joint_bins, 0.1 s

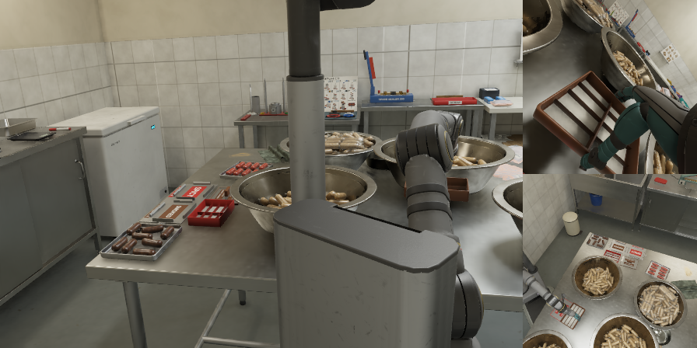R joints -45 36 -29 67 25 44 -13, 582 275 1004, 1 0 -100, 90 44 1, 81, tips 13 -19 98, 17 98 99, 3 97 102. Torso joints 493. Base. Camera -539 -274 1433, 63 71 -30, 73 -68 -6

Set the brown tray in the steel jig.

115 113 114 146 113 125 147 255 128 128 128 128 128 128 128 128 128 128 128 128 128
